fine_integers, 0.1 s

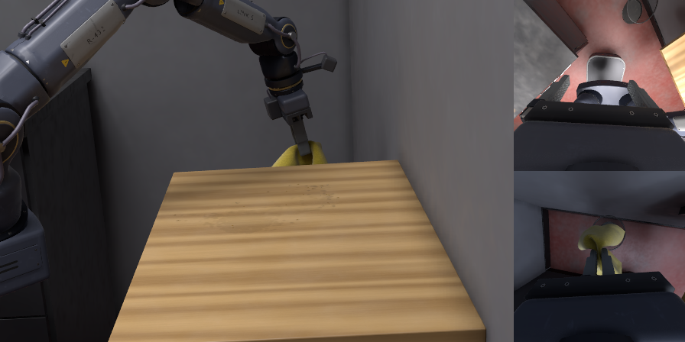R 680 -231 808, 25 -3 -97, -52 -85 -11, 8. L 362 105 1131, 0 0 -100, 0 -100 0, 110. Camera -408 -1273 1221, 65 70 -29, 72 -69 -6
68015,-23128,80760,-29491,8586,-3934,800,36226,10522,113059,-31411,-11,23,11000

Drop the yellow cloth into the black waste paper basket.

68342,-23126,75249,-29449,7741,-4676,478,36236,10520,113055,-31412,-12,16,11000
